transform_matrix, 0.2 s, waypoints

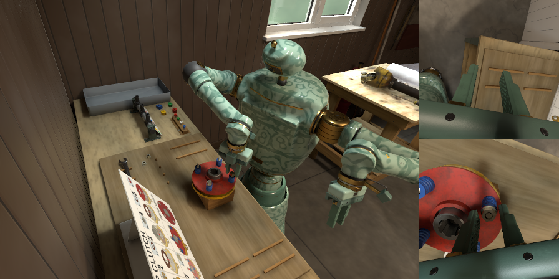R 423 44 172, 0 0 -100, -21 98 0, 28. L 400 413 220, 30 15 -94, 91 -35 24, 32. Base. Camera 988 414 832, -60 -52 -61, -69 72 5
right matrix: -0.978 -0.207 0.001 0.423 -0.207 0.978 0.003 0.044 -0.002 0.002 -1.000 0.172; gripper: 0.028
left matrix: 0.292 0.907 0.305 0.400 0.925 -0.349 0.153 0.413 0.245 0.237 -0.940 0.220; gripper: 0.032
base: 0.000 0.000 0.000

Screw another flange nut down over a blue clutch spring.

right matrix: -0.767 -0.642 -0.001 0.423 -0.642 0.767 0.003 0.044 -0.001 0.002 -1.000 0.171
